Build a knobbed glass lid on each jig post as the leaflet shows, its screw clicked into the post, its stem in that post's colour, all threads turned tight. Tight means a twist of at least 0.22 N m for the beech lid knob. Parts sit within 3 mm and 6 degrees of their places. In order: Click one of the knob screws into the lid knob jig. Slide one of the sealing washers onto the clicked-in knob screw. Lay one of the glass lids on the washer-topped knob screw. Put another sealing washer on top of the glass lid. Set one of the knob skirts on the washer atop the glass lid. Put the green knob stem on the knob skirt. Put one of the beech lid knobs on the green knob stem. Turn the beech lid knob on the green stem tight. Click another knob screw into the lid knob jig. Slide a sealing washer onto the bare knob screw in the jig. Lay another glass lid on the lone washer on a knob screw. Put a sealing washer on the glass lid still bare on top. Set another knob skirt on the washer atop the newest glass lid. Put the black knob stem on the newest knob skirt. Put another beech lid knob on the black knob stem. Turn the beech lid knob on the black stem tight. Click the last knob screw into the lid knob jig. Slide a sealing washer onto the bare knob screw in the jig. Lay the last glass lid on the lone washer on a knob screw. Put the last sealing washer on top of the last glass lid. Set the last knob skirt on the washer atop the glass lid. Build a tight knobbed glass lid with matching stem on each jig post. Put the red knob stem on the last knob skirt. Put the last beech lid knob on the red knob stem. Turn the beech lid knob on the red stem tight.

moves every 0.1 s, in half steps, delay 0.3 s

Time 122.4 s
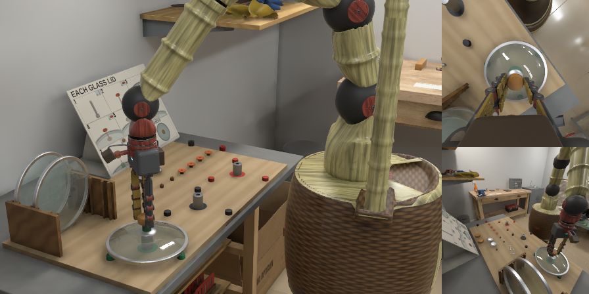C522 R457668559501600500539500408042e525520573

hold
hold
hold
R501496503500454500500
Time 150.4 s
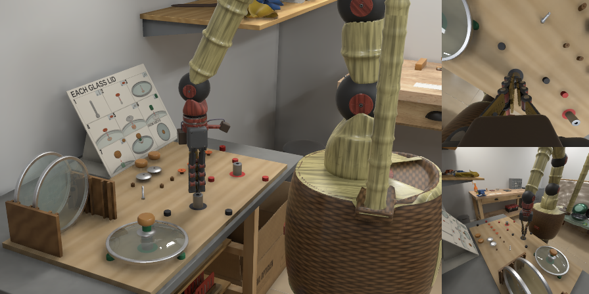C522 R485674614501600499479501598004e536515600

R503500499500480500500
R503500499500482500500
R502500501500488500500
hold
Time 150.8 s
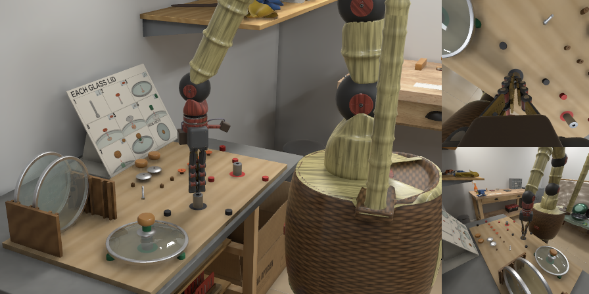C522 R485674614501600499474501596004e536515600

R504500501
hold
hold
R504500501500492500500
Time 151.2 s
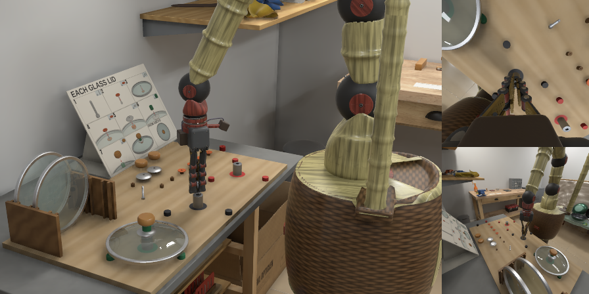C522 R485674614501600500465501594004e536515600

R504500501500484500500
R503500499499482502500
R503500499499482502500
R502500501500488500500
